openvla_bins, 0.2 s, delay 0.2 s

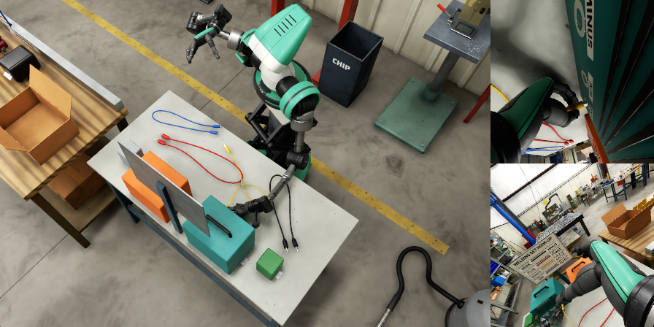R -175 -445 1763, 12 98 -14, -99 11 -9, 96, tips 15 -12 123, 21 106 124, 4 106 125, -13 107 122, -28 104 102. L -91 227 2028, -97 -14 19, -9 -52 -85, 11, tips 14 -34 124, 23 -59 125, 7 -60 124, -10 -43 56, -22 -42 51. Base. Camera 1936, -1 -49 -87

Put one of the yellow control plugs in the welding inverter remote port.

128 128 128 128 128 128 255 128 128 128 128 128 128 128 128 128 128 128 128 128 128 128 126 130 126 128 128 128 0 128 128 128 128 128 128 128 129 127 128 128 128 128 128 128 128 128 128
